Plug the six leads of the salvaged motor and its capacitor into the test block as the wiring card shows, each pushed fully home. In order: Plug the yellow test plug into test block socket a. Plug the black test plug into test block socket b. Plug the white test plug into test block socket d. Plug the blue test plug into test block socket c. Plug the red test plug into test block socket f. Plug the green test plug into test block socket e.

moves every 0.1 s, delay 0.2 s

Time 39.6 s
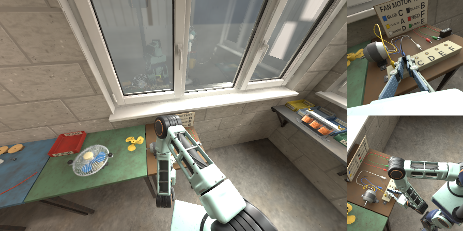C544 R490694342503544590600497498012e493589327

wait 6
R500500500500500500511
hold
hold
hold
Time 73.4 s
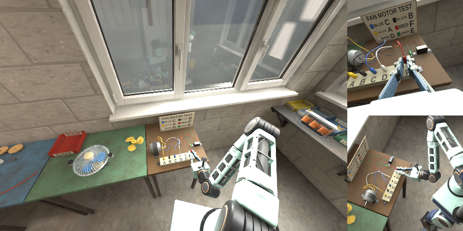C544 R529690352481541589597497522012e587593324

R500505500
R500503500
R500502500498500500500
hold
hold
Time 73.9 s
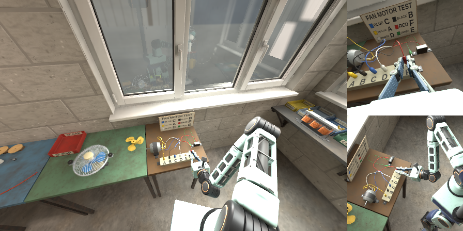C544 R529690352481543588597498522012e587592324

hold
R501501500
R501502500
R501503500
hold
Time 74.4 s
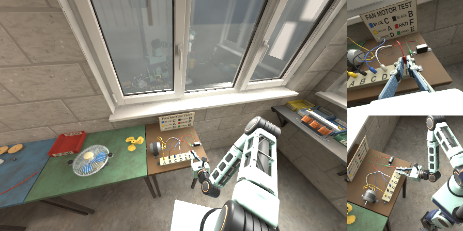C544 R529691352480543588597498522012e587592324

R500503501
hold
R501503500
hold
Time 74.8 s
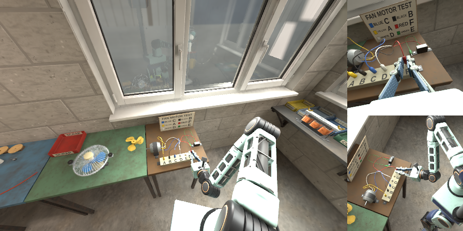C544 R529691352481543588597498522012e587592324

R500503499
R500503500
R501504501
hold
